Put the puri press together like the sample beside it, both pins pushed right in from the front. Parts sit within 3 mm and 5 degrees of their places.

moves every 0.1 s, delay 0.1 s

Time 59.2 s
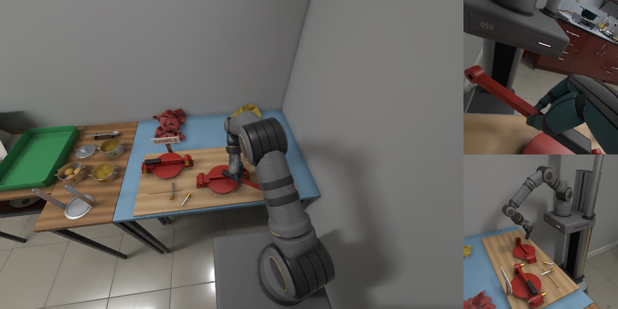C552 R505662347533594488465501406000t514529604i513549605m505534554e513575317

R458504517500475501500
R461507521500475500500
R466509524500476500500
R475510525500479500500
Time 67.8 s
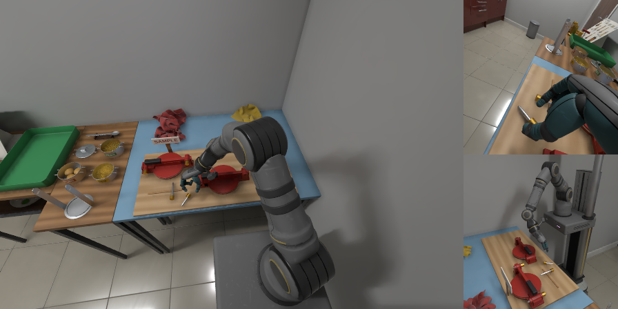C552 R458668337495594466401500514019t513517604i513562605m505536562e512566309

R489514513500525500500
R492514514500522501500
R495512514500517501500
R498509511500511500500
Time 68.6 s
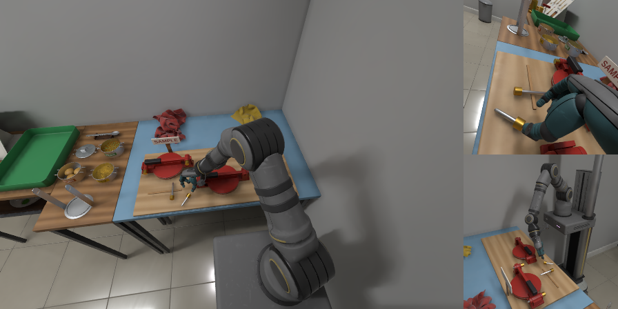C552 R454674343485594468411501545019t513517604i513562605m505536562e512568311

hold
R500500500
R500507499
R500516498499501501500
R500524497
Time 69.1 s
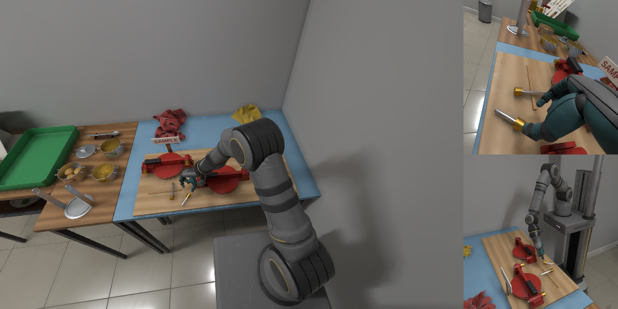C552 R453675343484594468411500545019t513517604i513562605m505536562e512569312

R500528496498502501500
R500527496
R499523496
hold
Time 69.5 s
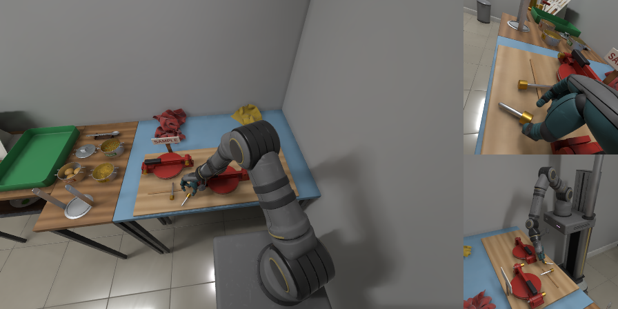C552 R453683342483593467412500547019t513517604i513562605m505536562e511575316

R500507499
hold
hold
hold
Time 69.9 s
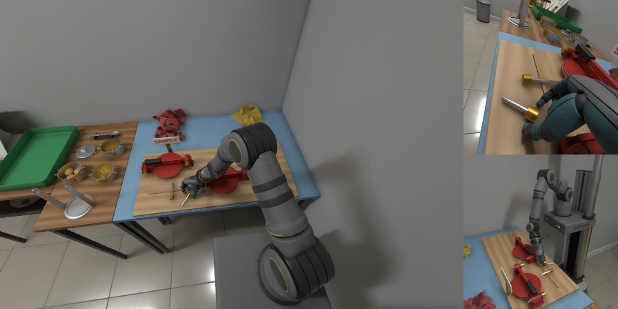C552 R453686341483593467412500547019t513517604i513562605m505536562e511576317

Rt500503500i500498500
Rt500505500i500496500
Rt500505500i500495500
Rt500505500i500496500
Rt500504500i500495500
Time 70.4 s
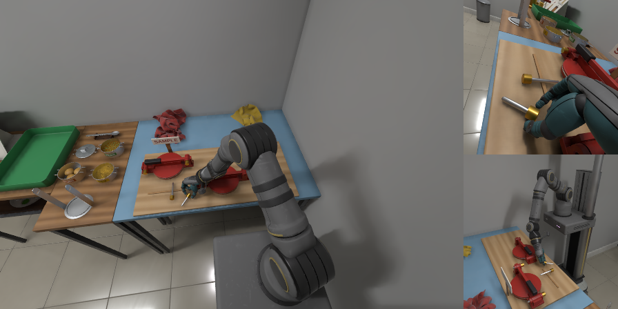C552 R453686341483593467412500547012t513522604i513557605m505536562e511576317

Rt500504500i500495500
Rt500504500i500495500
Rt499504500i500495500
Rt500501500i500499500
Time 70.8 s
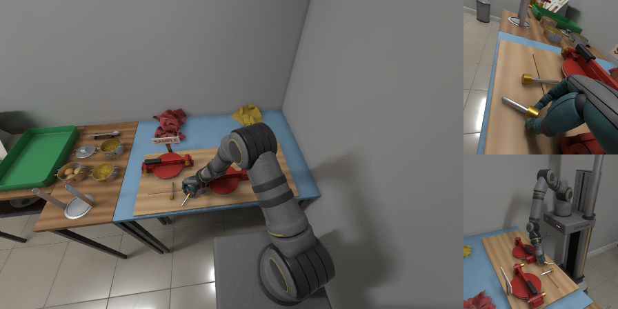C552 R453686341483593467412500547007t513525605i513553606m505536562e511576317

Rt500507498i501492498m500500499
Rt502515495i503486495m500500498
Rt502519493i503482493m500500497
Rm500500497
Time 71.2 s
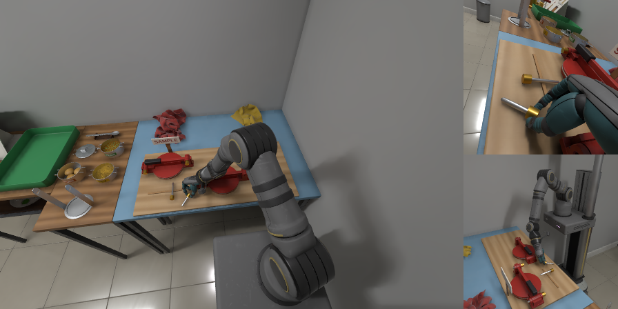C552 R453686341483593467412500547004t513527604i513552605m505536560e511576317

Rt502519493i503481492m500500497
Rm500500497
hold
Rm500500497
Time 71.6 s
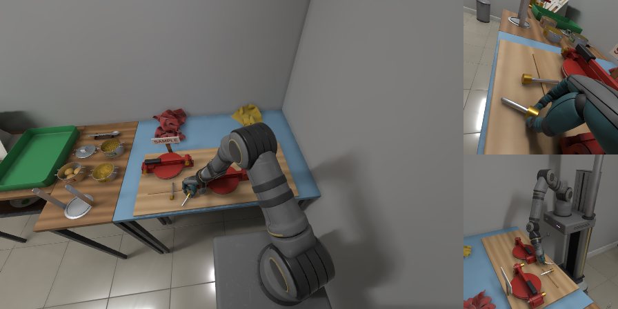C552 R453686341483593467412500547004t513527604i513551605m506536557e511576317

hold
hold
Rt503519493m499497499
hold
Rm499498499
